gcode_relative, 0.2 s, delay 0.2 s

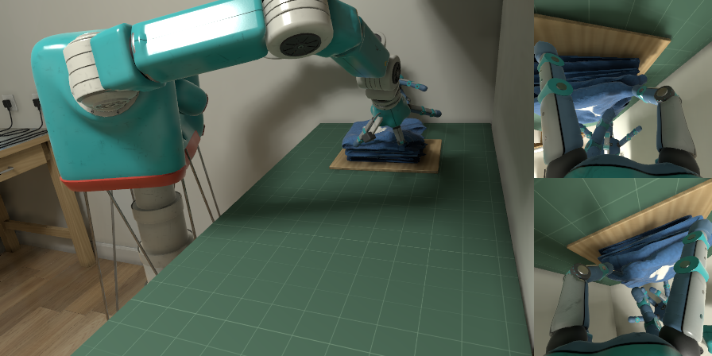R 598 -12 98, 34 55 -76, -5 82 57, 40, tips 0 -27 123, 95 0 110, 0 27 123, -96 0 109. L 661 166 100, 15 -62 -77, 85 48 -22, 39, tips 0 26 123, 95 0 110, 0 -27 123, -97 0 108. Base. Camera 305 -949 393, -2 93 -37, 99 -2 -11

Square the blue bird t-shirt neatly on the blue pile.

T1 G91 G1 X-4.7 Y-1.8 Z8.0 A-1.6 B1.0 C-0.5 S82.3
T1 M100 (thumb) 0.0 -16.4 0.1
T1 M100 (middle) 0.0 17.0 0.1
T2 G91 G1 X-3.2 Y4.6 Z8.9 A3.6 B-0.2 C0.4 S80.1
T2 M100 (thumb) 0.0 16.8 0.1
T2 M100 (middle) 0.0 -16.6 0.1
